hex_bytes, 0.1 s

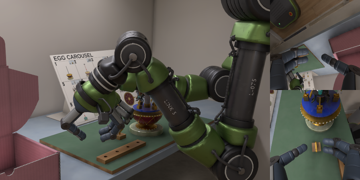R -41 344 1052, 38 81 46, 77 0 -64, 36, tips 0 -27 129, 12 26 131, -12 25 131. L -91 277 700, -9 94 33, -96 0 -27, 30, tips 0 24 130, 12 -23 130, -12 -23 131. Base. Camera 422, 1 22 98, 100 -3 0

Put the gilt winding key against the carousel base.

7D680484F800800800C408008408068007C98008007C7807800800800800800800C29800800800800800800800800800800800800
